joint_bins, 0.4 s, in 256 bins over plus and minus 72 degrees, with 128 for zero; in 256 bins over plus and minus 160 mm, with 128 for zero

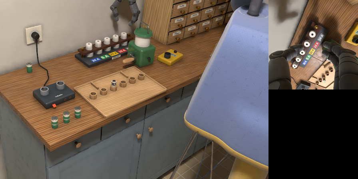R joints 127 38 -124 106 -73 24 -39, 755 -254 1044, 0 1 -100, -98 -20 0, 63, tips 0 -44 177, 15 42 178, -15 42 178. Torso joints 629. Camera -201 1221 1817, 41 -71 -57, -83 -55 9

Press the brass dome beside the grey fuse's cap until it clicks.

done
